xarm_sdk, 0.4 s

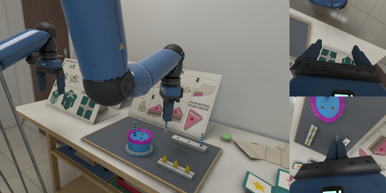R 477 -266 134, 1 0 -100, 84 54 0, 8. L 392 211 187, 0 0 -100, 0 100 0, 94. Base. Camera -149 -434 413, 88 37 -30, 40 -92 4
right.set_servo_cartesian([476.9, -266.2, 133.7, 179.7, 0.4, 122.7])
right.set_gripper_position(69)
left.set_servo_cartesian([392.5, 211.2, 186.8, 179.9, 0.0, 179.9])
left.set_gripper_position(850)
base.move(0.0, 0.0, 0.0)

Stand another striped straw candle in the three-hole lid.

right.set_servo_cartesian([439.0, -203.6, 141.2, 179.7, 0.0, 122.7])
right.set_gripper_position(58)
left.set_servo_cartesian([392.5, 211.1, 186.8, 180.0, 0.0, 179.9])
base.move(0.1, 0.0, 0.0)
